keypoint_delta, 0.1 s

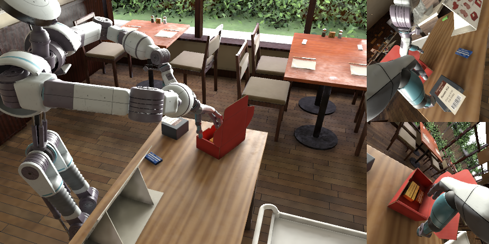R 120 959 1397, 22 95 -22, 76 -2 65, 101, tips 21 -3 153, 30 119 155, 6 119 155. L -68 908 1615, 12 99 7, -50 0 87, 37, tips 21 -18 153, 22 -97 155, 9 -55 93. Base. Camera 1111, -1 54 84, 100 1 0

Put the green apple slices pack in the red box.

R464488461486500500501502497t500500500i500500500m500500500 L500500501502500496498500503t500500501i500501500m500500500 B500500500
